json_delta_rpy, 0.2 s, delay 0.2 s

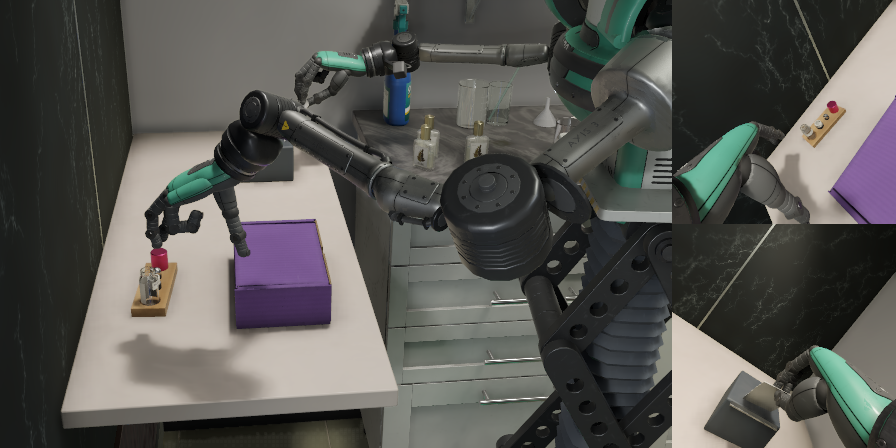R 486 -519 153, 61 11 -78, 77 13 62, 0, tips 15 39 123, 23 50 124, 6 52 124, -11 43 56, -22 42 51. L 572 103 146, 2 -1 -100, -98 18 -3, 96, tips 15 12 123, 23 -106 124, 6 -106 126, -10 -40 66, -21 -39 60. Base. Camera 347 1094 660, 4 -90 -44, -100 -5 2

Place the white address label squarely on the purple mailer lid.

{"right": {"position": {"x": -0.5, "y": 46.0, "z": -1.5}, "rotation": {"roll": 0.5, "pitch": -2.1, "yaw": 0.2}}, "left": {"position": {"x": -1.1, "y": -5.4, "z": 0.9}, "rotation": {"roll": -0.2, "pitch": -0.5, "yaw": 0.0}}}
